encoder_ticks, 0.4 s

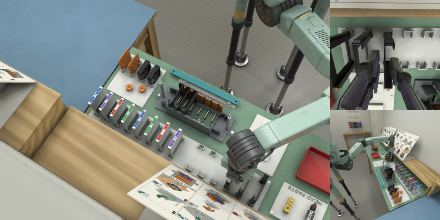R joints -52 101 80 91 79 99 147, 761 48 84, 0 0 -100, -14 -99 0, 18. Torso joints 595. Base. Camera 1029 35 1146, -33 -22 -92, -39 92 -9
1461,3200,2963,3083,2943,3178,3721,18,595,0,0,2048

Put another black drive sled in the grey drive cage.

1461,3200,2963,3082,2943,3178,3721,0,595,0,0,2048
